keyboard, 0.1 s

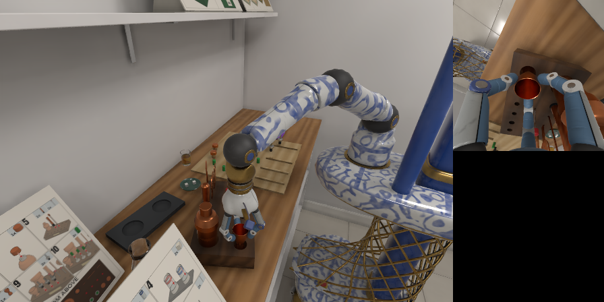R 31 511 463, 1 100 1, -94 1 34, 40, tips 0 -29 147, 23 13 146, -25 14 146. Base. Camera 616, -1 49 87, 100 1 0

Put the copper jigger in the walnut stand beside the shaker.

> z3 index 2 0 0 middle -2 1 0
